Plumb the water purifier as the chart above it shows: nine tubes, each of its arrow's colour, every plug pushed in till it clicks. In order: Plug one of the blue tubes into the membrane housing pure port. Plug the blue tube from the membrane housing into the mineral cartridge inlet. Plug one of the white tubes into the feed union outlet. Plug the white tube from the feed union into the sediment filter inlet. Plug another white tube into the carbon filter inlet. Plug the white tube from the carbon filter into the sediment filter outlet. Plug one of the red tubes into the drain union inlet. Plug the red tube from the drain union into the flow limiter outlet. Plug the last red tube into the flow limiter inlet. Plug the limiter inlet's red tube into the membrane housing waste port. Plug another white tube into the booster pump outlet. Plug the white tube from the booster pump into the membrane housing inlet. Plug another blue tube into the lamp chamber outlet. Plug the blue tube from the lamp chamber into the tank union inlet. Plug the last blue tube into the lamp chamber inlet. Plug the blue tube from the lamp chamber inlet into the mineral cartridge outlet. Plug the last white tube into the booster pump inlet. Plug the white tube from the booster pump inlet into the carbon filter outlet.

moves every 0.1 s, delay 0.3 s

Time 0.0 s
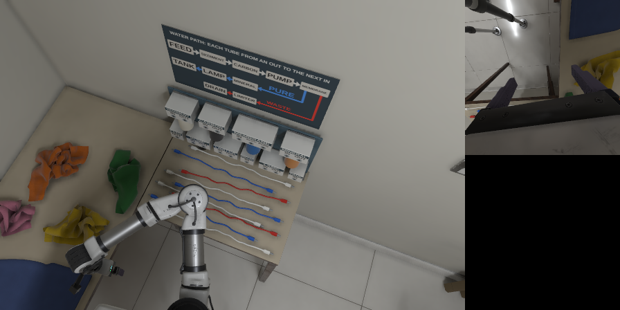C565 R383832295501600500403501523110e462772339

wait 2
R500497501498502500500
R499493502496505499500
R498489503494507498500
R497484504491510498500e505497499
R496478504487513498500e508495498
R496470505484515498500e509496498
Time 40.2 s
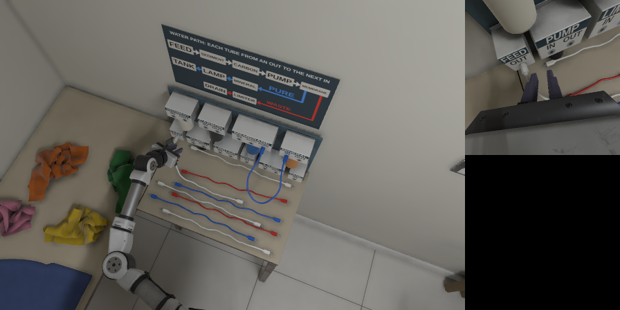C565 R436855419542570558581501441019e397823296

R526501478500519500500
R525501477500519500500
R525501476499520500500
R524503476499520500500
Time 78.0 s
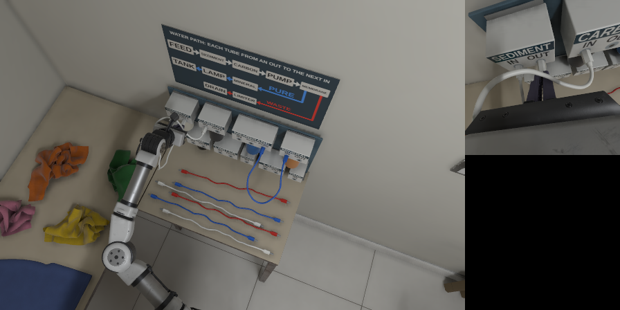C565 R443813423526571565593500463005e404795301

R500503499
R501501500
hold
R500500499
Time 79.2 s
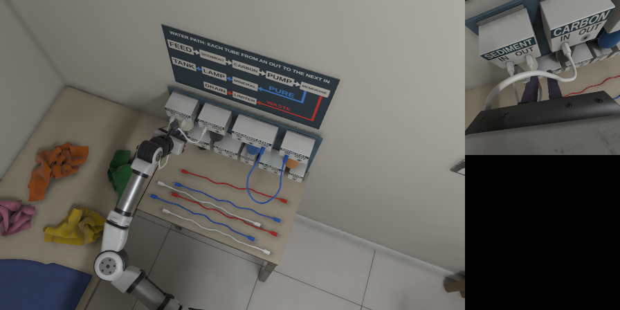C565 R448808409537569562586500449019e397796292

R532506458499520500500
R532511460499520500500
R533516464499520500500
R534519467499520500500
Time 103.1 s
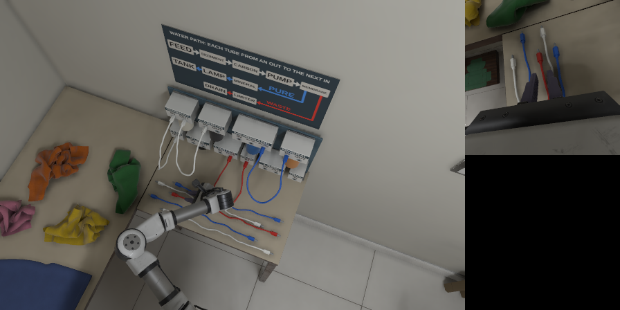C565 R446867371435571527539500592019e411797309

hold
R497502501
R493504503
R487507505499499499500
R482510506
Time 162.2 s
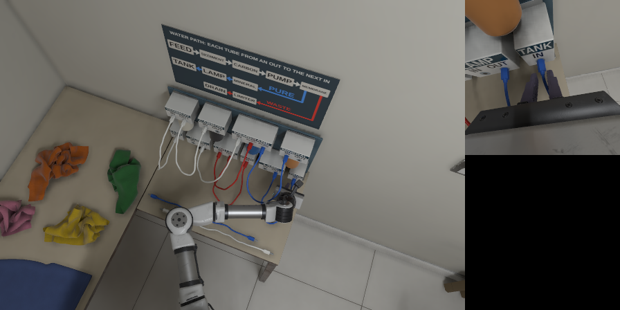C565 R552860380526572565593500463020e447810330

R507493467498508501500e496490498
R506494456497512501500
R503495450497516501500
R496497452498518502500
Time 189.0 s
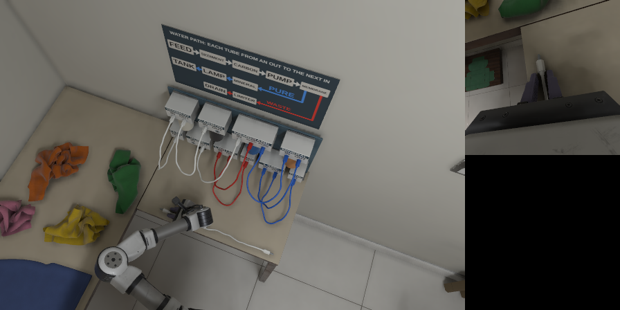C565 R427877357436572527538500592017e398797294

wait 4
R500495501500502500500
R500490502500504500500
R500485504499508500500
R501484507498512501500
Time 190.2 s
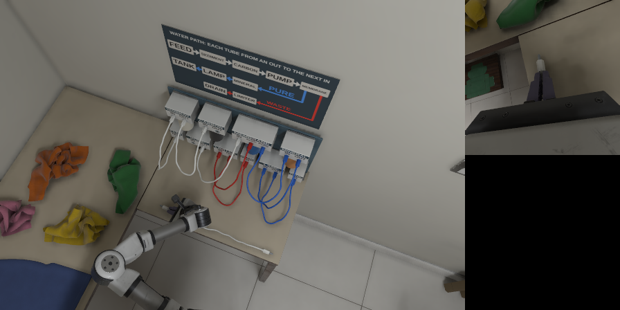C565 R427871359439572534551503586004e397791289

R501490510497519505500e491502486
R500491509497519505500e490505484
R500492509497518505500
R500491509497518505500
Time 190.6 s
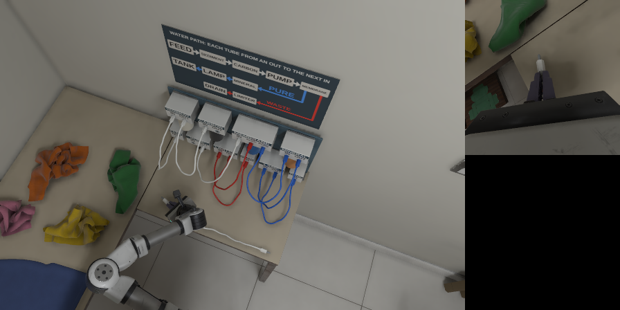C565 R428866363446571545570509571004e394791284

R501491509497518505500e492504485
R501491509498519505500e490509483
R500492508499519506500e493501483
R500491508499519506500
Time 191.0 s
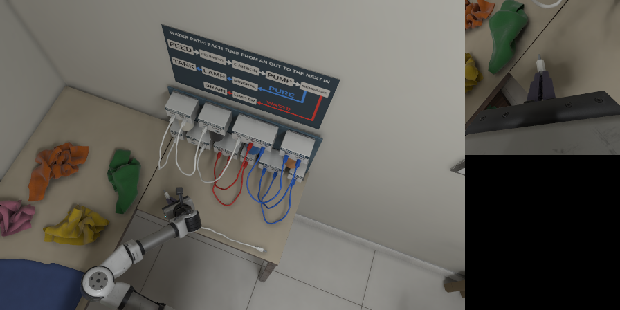C565 R428862367455569556587519546004e390791277

R501491508499518506500e496497485
R501491509500518506500e492507483
R502492509500519505500e493508484
R502491510500519505500
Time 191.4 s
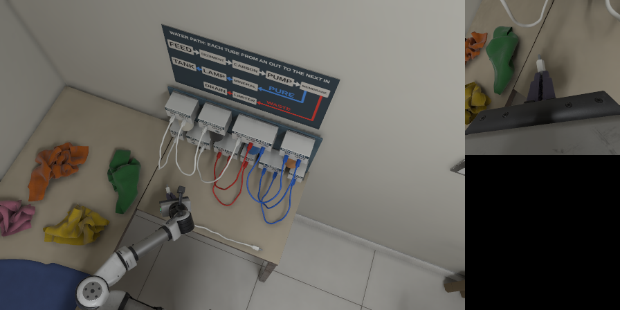C565 R428858371466567566594528520004e388790270

R502491511501519505500
R503492512501519505500
R505494516501519504500e497506494
R508496522501518502500e497512503
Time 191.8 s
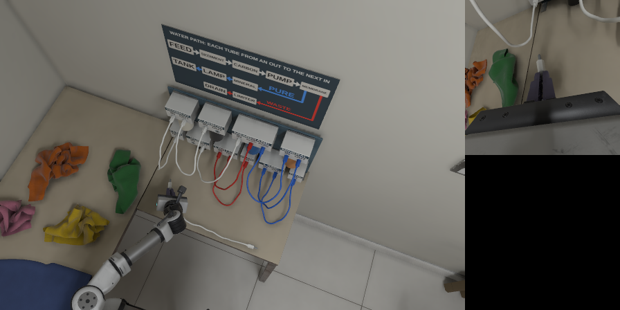C565 R429854375480565573593536493004e386791264

R513503534501513501500e502512522
R518508545501508501500e509510540
R521513550
R520513550
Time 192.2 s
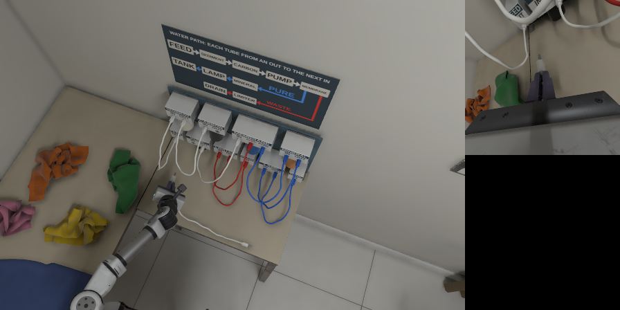C565 R431852383497563577587540470004e386794266

R518512544
R515510538e518511536
R511507527
R507504516
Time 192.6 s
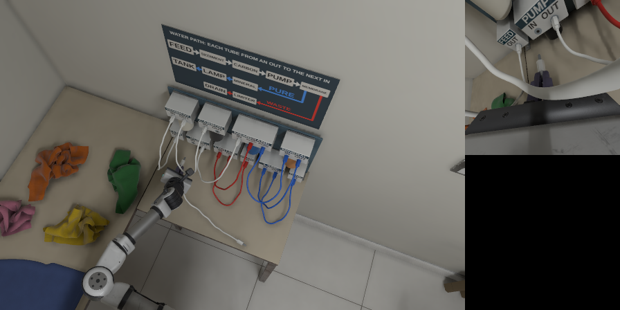C565 R439857402501563577585541466004e391799282

R503502507
hold
hold
hold
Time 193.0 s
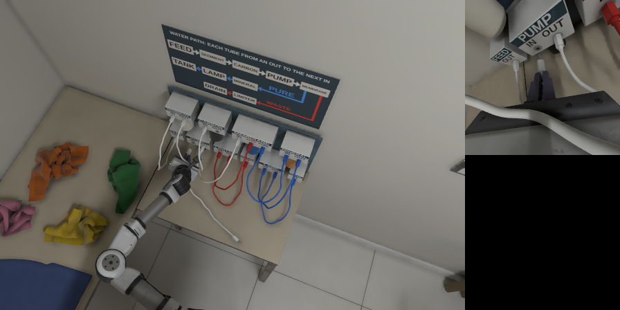C565 R444860414500563578585541466004e396802294

hold
hold
R500500502
R501500505500499500500
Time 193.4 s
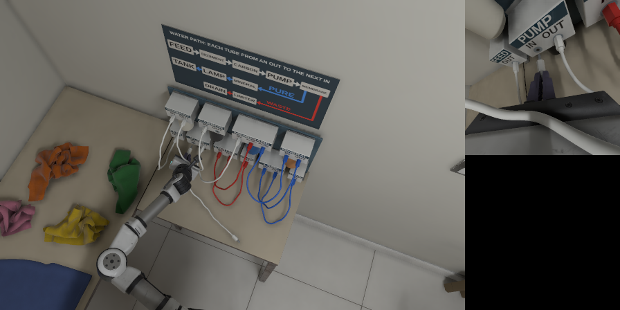C565 R444860415500563578585541466004e397803294

R503501507
R503500509
R504500509
R504500510
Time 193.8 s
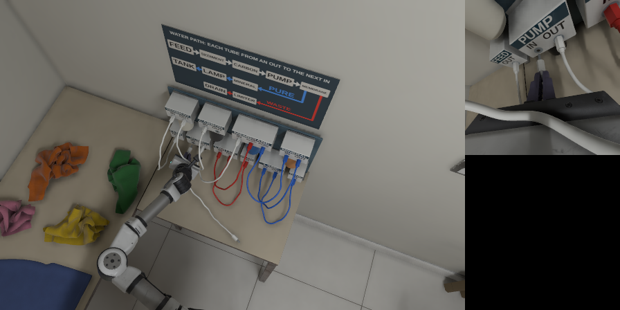C565 R444860415500563578585541467004e397803295

R504500510
R506499512500500500500
R507500514
R508500516
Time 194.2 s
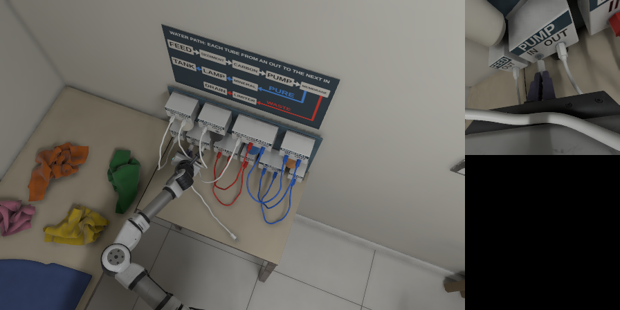C565 R446860419500563577585541467004e400804298

R507501514
hold
R506501513
hold
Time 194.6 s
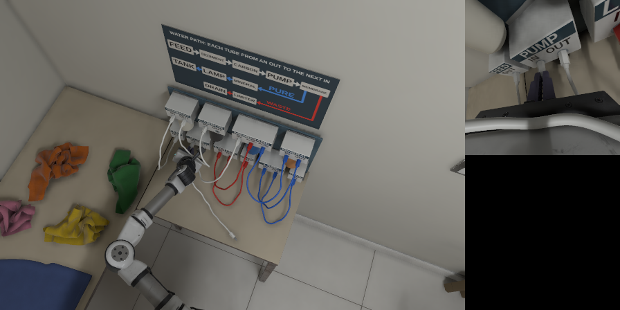C565 R447860422498565576585540467004e402804302

hold
R502502506
R499502499503502499515e495500494
R499502498
hold
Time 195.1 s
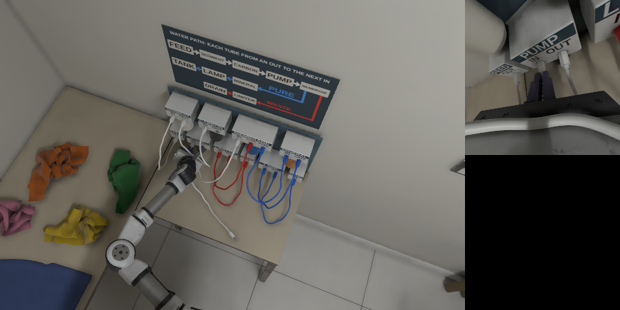C565 R447860422498565576585541467004e402804302

hold
R501500500500500500500
R500501500
R499500499500500500507
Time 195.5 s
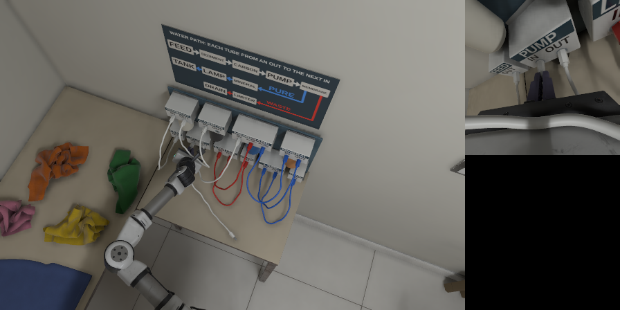C565 R447860422500563578585541467008e401803301

R498499495
R497497489
R493494478
R490491468500501500500
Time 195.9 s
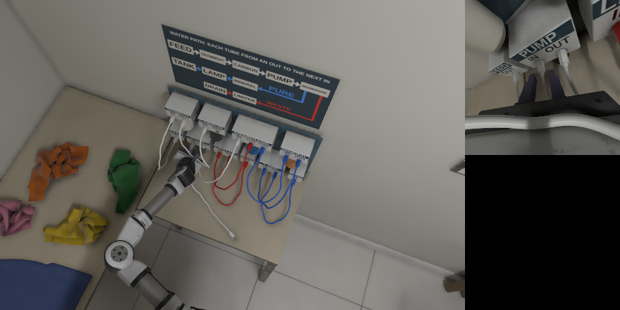C565 R447860422500563577585541467026e401803300

R486489459
R482487453e478484456
R481487451e480481452
R484486451499502500500
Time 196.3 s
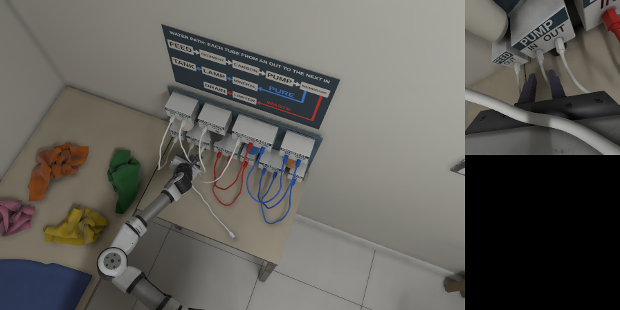C565 R444858413500563578585541467026e396801293

R498485454495505500500e490481459
R512482458491509500500e495483469
R521485464489512499500e496493479
R524489470490514498500e497499486
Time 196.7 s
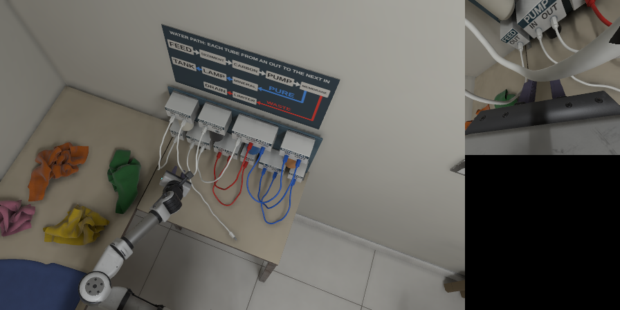C565 R437852392501563578584541466026e388794273

R525493475491515498500e498500491
R524494478492516498500
R522497480492517497500
R520499481493517497500
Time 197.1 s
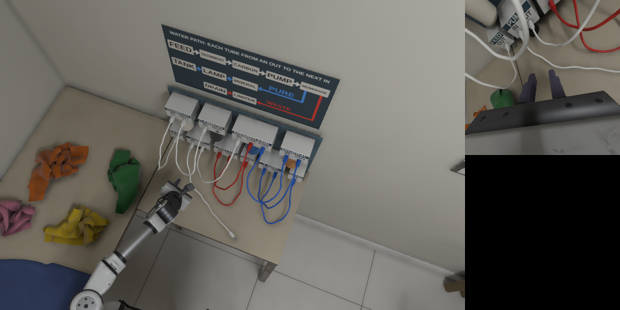C565 R445846375515574566577533445026e386790262

R519501482494518497500
R519502483495518497500
R517504484495519497500
R516505485495519497500
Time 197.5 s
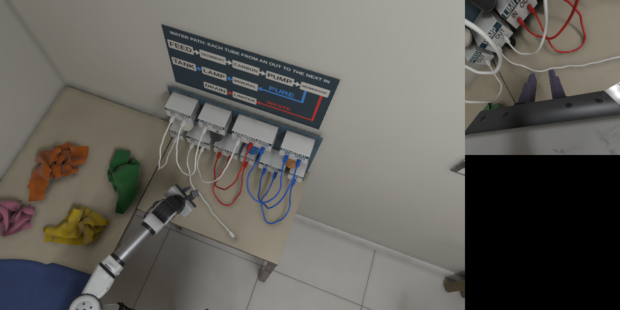C565 R453845368530579554564525427026e385793261

R515506485496518497500
R514507485496518497500
R513508486496519496500
R512509487496519496500
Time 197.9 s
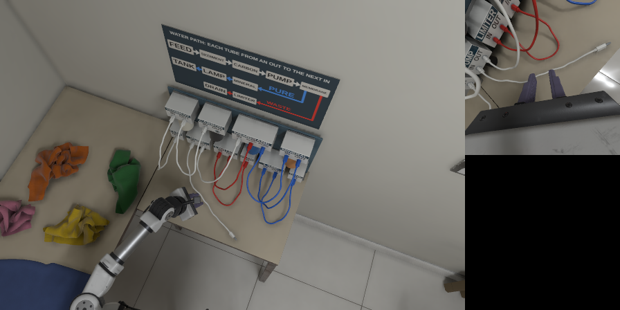C565 R461846360548580536540517410026e383804264

R512510486496519497500
R511510486496518497500
R511511487496518497500
R510512488496518497500
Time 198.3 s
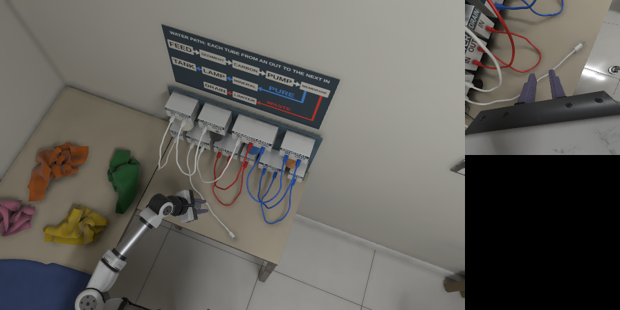C565 R466849354558579519517511402026e383811268

R510514489496519497500
R510515489497519496500
R510516490497518496500
R509518491497518497500
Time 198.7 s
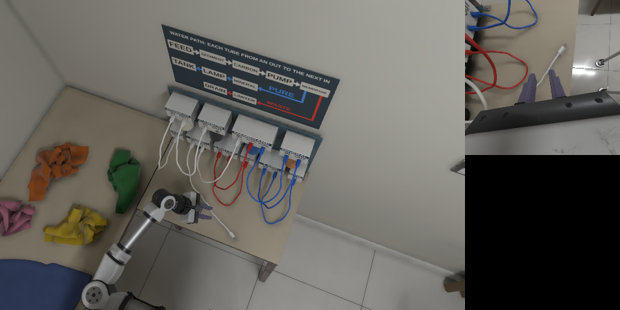C565 R471854349564577498490505401026e385819274

R509519493497516498500
R510518495497513498500
R508515497498509499500
R506512499499506499500
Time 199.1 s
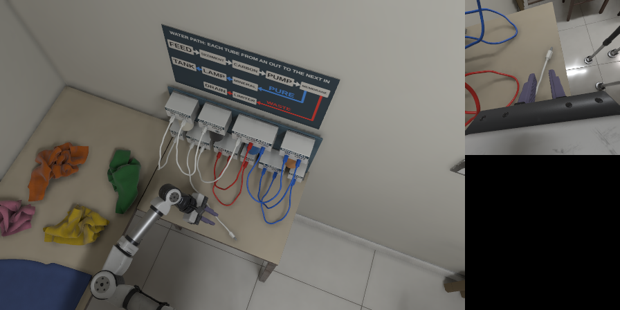C565 R475861344565573477464502407026e389826282

R503506500
R501502500
hold
hold
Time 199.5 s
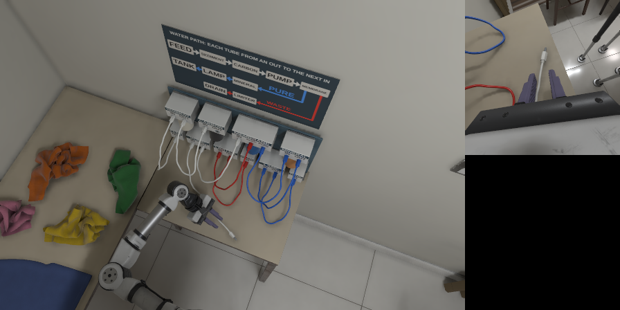C565 R479868343562570464450501414026e393831288

R503502499
R507504497
R513508494500499500500
R517512492501498501500
R518515491
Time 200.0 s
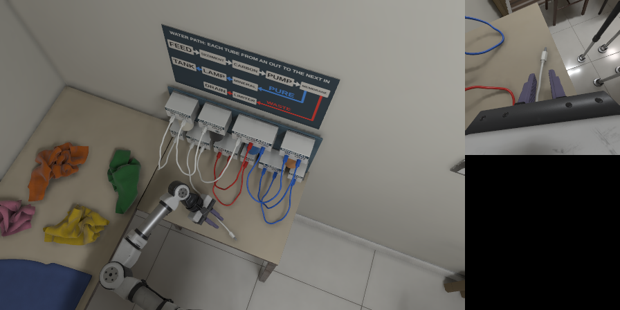C565 R479868343562570465450500413026e393832289

R516516492
R510514495
R504510498
R502505499
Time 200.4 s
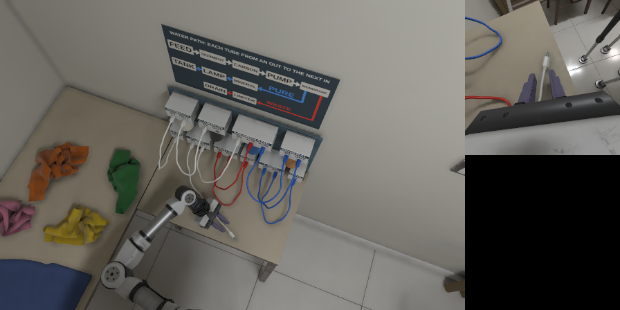C565 R486874339562571466451501413026e394835289

hold
hold
R500501500500500500474
hold
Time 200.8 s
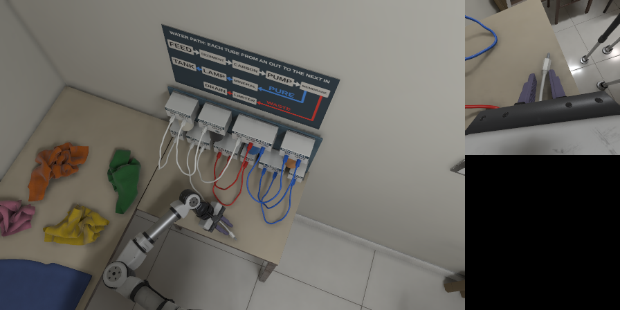C565 R488877339562571466452501413026e394836289

hold
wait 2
R501501500
hold
hold
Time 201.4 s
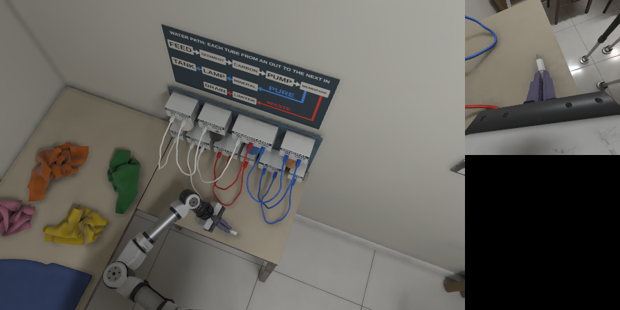C565 R488877339562571466451501413004e394836289

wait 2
R501495500500498500500e498494499
R501488501500496500500
R499475502500493500500
R498463504500490499500
R496454507500486499500
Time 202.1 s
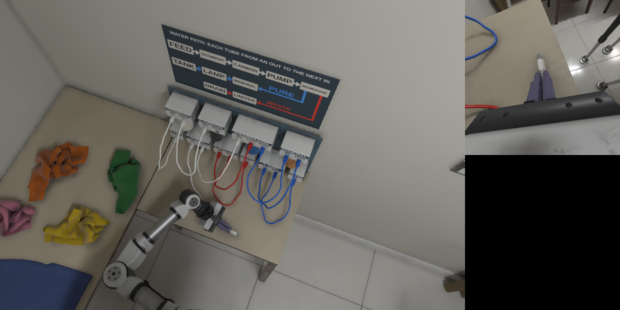C565 R488876339562571467453500412004e393834288

R495450510500482499500
R493451512500480499500
R492455513500481499500
R492459515499481499500
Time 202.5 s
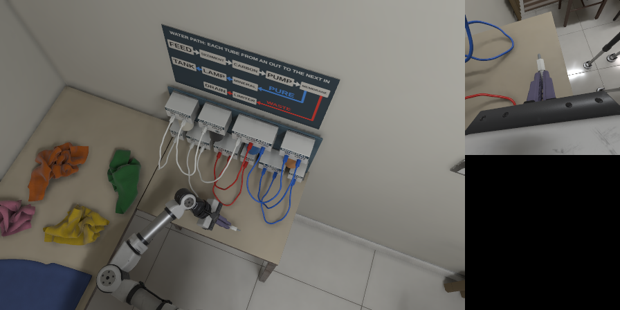C565 R487859341567571479469501405004e389825283

R492462517500480499500e495473487
R492464518500480499500e496471487
R491467518500480499500
R491470520500481499500
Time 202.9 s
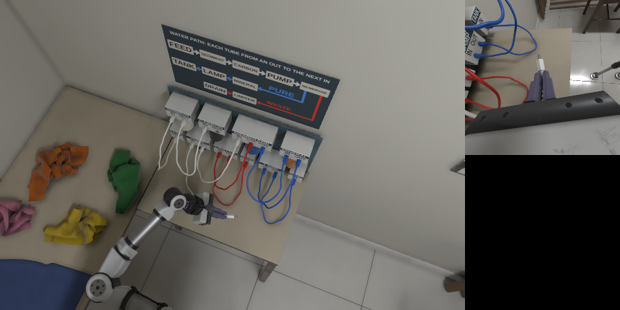C565 R484843346571570496494500400004e387817279

R491472522501481500500
R491473523501480500500
R490476524500480500500
R490479526500480499500
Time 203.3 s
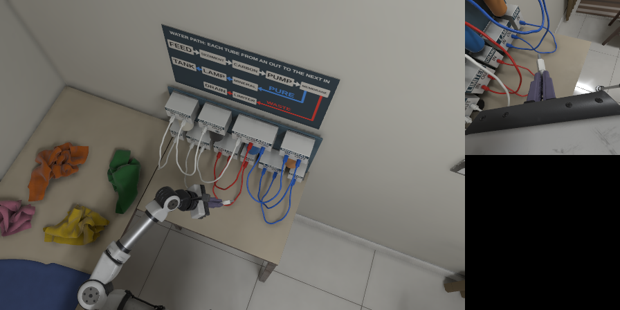C565 R481828354570569517523500403004e386806274

R491481527501481499500
R491484529501481500500
R491487531500480500500e510480506
R492490533500480500500e509491513
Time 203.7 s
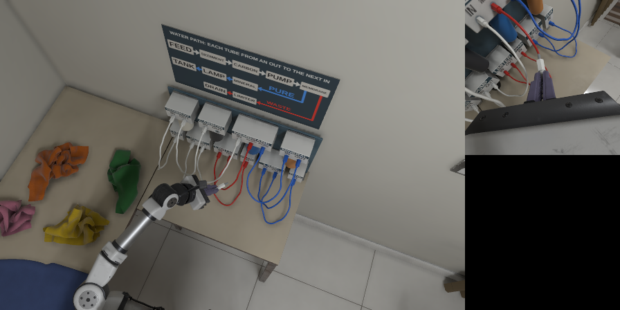C565 R476817365561569539553500415004e388790271

R492493535501480500500e509497518
R493496538501480500500e510499523
R495500540500481500500e513503530
R498503541500483501500e515508534
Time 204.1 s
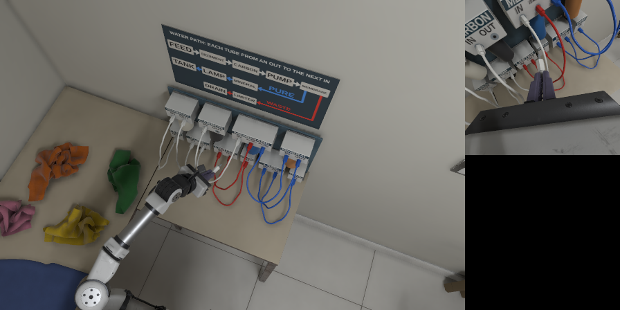C565 R473812377550569552573500431004e391785274

R501505539500485501500e516507532
R503504529500490500500
R503502518501494500500
R501502508
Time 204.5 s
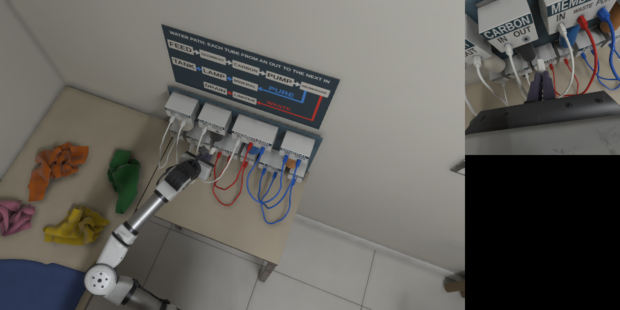C565 R471811394534569564589500454004e397786286

R501501502
hold
hold
hold
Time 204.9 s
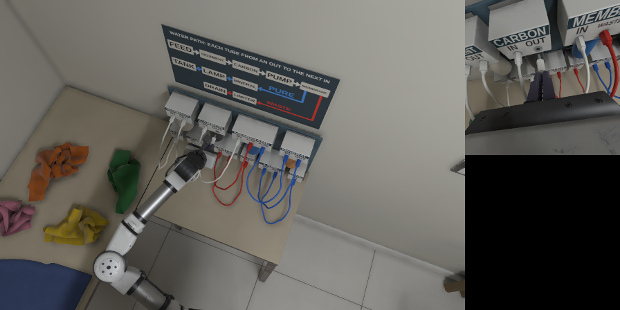C565 R472813403527569568593500463004e401786293

hold
R501501503
R502501506
R503501508
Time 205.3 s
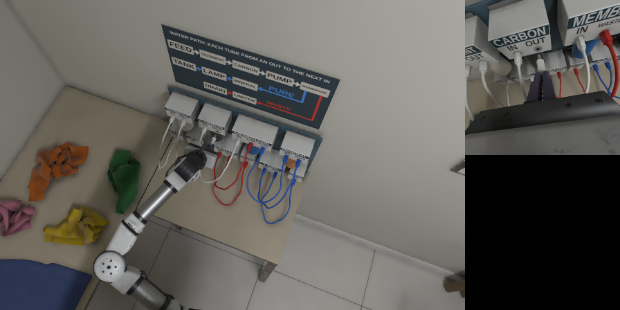C565 R472813403527569568593500463004e401786293

R504501508
R504500509
R503500510
R504500510
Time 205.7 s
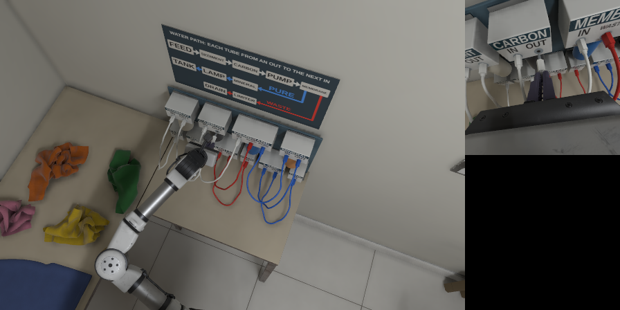C565 R473813405527569567593500463004e402786295

R505500512
R507500514
R507500514
R506502513
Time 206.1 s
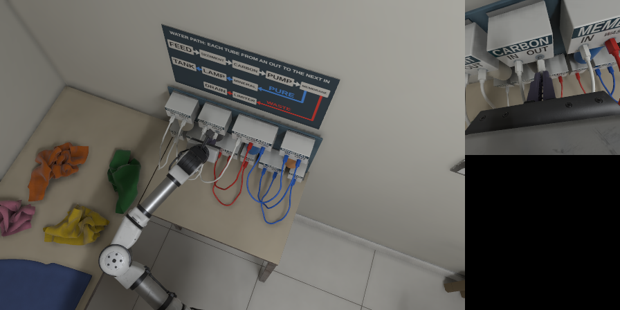C565 R474813409527569567593500463004e405787298

R505502512
hold
hold
R502502504
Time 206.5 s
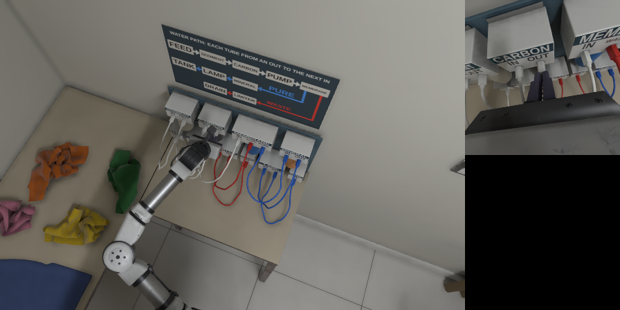C565 R475812411526570566593500463004e407787301

R499502498502501499515
R499502497
hold
hold
